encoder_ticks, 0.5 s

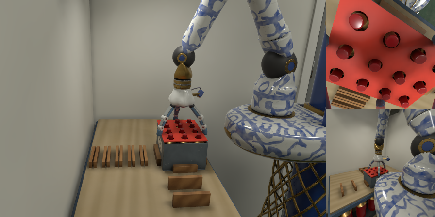R joints -15 24 -20 134 19 25 -111, 383 -18 120, -1 0 -100, 0 100 0, 142, tips 0 -88 142, 78 44 142, -78 45 142. Torso joints 578. Base. Camera 583 880 485, -14 -94 -31, -99 14 4
1874,2325,1816,3570,2270,2334,784,142,0,-88,142,78,44,142,-78,45,142,578,0,0,2048

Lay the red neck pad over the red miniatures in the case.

1887,2341,1830,3569,2281,2318,773,142,0,-89,142,77,45,141,-79,45,142,578,0,0,2048
